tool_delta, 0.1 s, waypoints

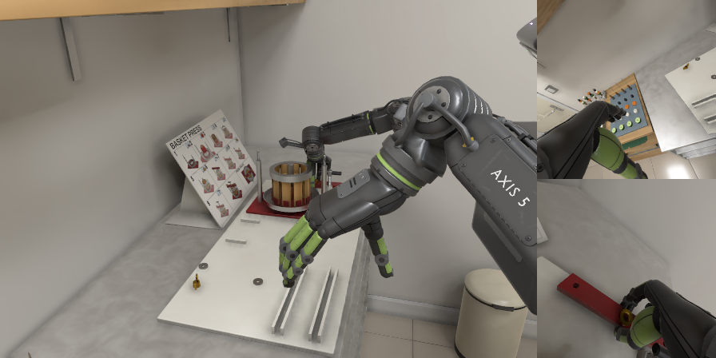R 143 599 1388, 0 100 0, 32 0 95, 30, tips 15 22 125, 24 66 126, 7 69 126, -10 41 66, -21 39 59. L 75 308 442, 0 100 1, 100 0 -9, 96, tips 15 12 123, 21 -106 124, 4 -106 125, -13 -107 122, -28 -104 102. Base. Camera 626, -1 39 92, 100 4 0

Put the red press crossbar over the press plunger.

R500499503500500501484t501510497i499494498m500494498r500500499l500500499 L500499500500499501500 B500500500
